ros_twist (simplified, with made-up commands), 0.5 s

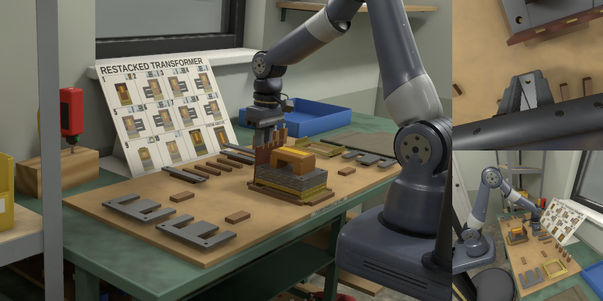R 499 -36 950, 0 1 -100, 0 100 1, 21. Base. Camera -356 1169 1375, 60 -75 -28, -77 -64 6

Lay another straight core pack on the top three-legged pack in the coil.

twist: {linear: {x: -0.195, y: -0.092, z: 0.037}, angular: {x: 0.00, y: 0.00, z: 0.00}}
gripper: {position: 0.000}
cmd_vel: {linear: {x: 0.000, y: 0.000}, angular: {z: 0.000}}
